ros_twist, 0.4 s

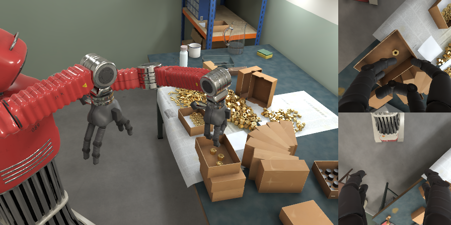R 464 85 306, 0 0 -100, 0 100 0, 126, tips 18 -74 147, 18 74 147, -18 74 147, -18 -74 147. L 672 398 206, 5 13 -99, -8 99 13, 29, tips 18 42 142, 18 -3 143, -18 -31 147, -18 -22 98. Camera 964 -361 871, -45 69 -58, 84 54 0

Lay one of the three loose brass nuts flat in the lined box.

right_twist: {linear: {x: 0.000, y: 0.000, z: 0.000}, angular: {x: 0.00, y: 0.00, z: 0.00}}
right_gripper: {position: 0.126}
right_thumb: {thumb_x: 0.000, thumb_y: 0.000, thumb_z: 0.000}
right_index: {index_x: 0.000, index_y: 0.000, index_z: 0.000}
right_middle: {middle_x: 0.000, middle_y: 0.000, middle_z: 0.000}
right_ring: {ring_x: 0.000, ring_y: 0.000, ring_z: 0.000}
left_twist: {linear: {x: 0.024, y: -0.020, z: -0.009}, angular: {x: -0.06, y: 0.05, z: 0.31}}
left_gripper: {position: 0.029}
left_thumb: {thumb_x: 0.000, thumb_y: 0.000, thumb_z: 0.000}
left_index: {index_x: 0.000, index_y: 0.000, index_z: 0.000}
left_middle: {middle_x: 0.000, middle_y: 0.000, middle_z: 0.000}
left_ring: {ring_x: 0.000, ring_y: 0.000, ring_z: 0.000}
